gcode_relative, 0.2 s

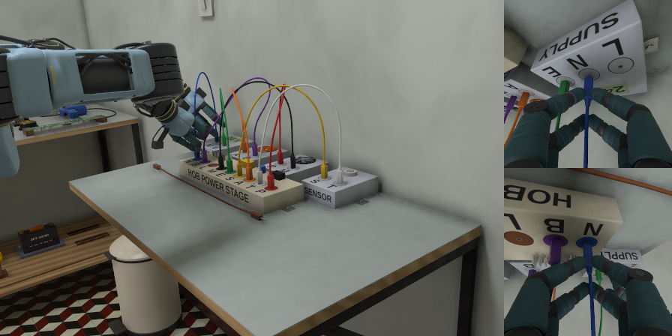R 584 156 885, 66 22 -72, -24 97 8, 4, tips 18 -9 129, 19 11 130, -19 5 128, -19 -4 128. L 707 253 885, 55 -35 -75, 50 87 -4, 4, tips 19 10 129, 19 -10 130, -19 -4 128, -19 5 128. Base. Camera -4 -941 1199, 54 78 -30, 81 -58 -7

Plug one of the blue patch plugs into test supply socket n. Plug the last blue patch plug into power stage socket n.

T1 G91 G1 X0.3 Y-0.3 Z-4.4 A0.0 B0.0 C0.0 S0.0
T2 G91 G1 X1.3 Y0.3 Z-4.7 A0.0 B0.0 C0.0 S0.0
